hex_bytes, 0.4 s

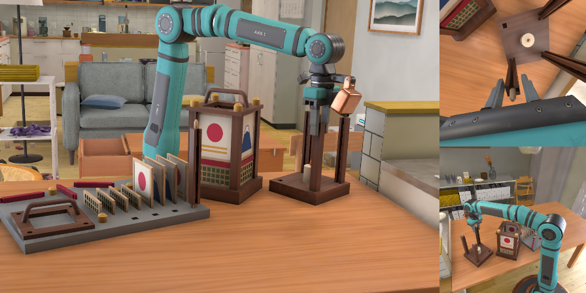R 287 307 1503, 0 100 -1, 71 0 71, 36. Camera 519, 1 24 97, 100 -3 0

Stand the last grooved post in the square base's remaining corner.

84C73B4DF8007FE82BAC8
